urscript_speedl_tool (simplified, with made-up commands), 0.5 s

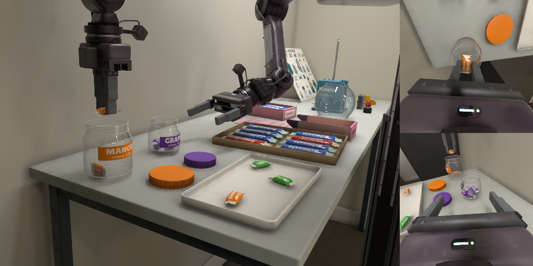R 20 180 901, -78 25 -58, -60 0 80, 110. L -179 124 674, 0 100 0, 71 0 -71, 23. Base. Camera 265, 1 24 97, 100 -3 0

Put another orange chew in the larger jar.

right: speedl(in_tool([0.000, 0.000, 0.000, 0.00, 0.00, 0.00]), a=5)
right: rq_move(0)
left: speedl(in_tool([-0.001, 0.002, 0.049, 0.00, 0.00, 0.00]), a=5)
left: rq_move(206)
set_base([0.000, 0.000, 0.000])
